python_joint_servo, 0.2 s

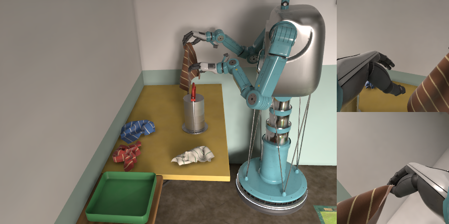R joints 28 13 -21 112 10 -38 4, 596 -94 376, 79 23 -57, 50 32 81, 0, tips 15 43 123, 22 52 125, 5 53 124. L joints 16 19 -50 121 -47 -68 112, 491 77 272, 77 -42 -49, -62 -66 -42, 68, tips 15 -5 125, 21 -88 125, 4 -88 125. Torso joints 390. Base. Camera 118 1585 865, 31 -82 -48, -95 -31 -8
right.servo_j([0.497, 0.223, -0.368, 1.963, 0.172, -0.671, 0.073])
right.gripper.move(0.000)
right.move_thumb(0.015, 0.043, 0.123)
right.move_index(0.022, 0.052, 0.125)
right.move_middle(0.005, 0.053, 0.124)
left.servo_j([0.282, 0.338, -0.864, 2.119, -0.821, -1.185, 1.956])
left.gripper.move(0.068)
left.move_thumb(0.015, -0.005, 0.125)
left.move_index(0.021, -0.088, 0.125)
left.move_middle(0.004, -0.088, 0.125)
torso.move(0.390)
base.move(0.000, 0.000, 0.000)

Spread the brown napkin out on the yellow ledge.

right.servo_j([0.498, 0.214, -0.371, 1.958, 0.165, -0.672, 0.072])
right.move_thumb(0.017, 0.053, 0.119)
right.move_index(0.021, 0.043, 0.121)
right.move_middle(0.004, 0.051, 0.123)
left.servo_j([0.248, 0.315, -0.846, 2.086, -0.819, -1.163, 2.097])
left.gripper.move(0.067)
torso.move(0.391)
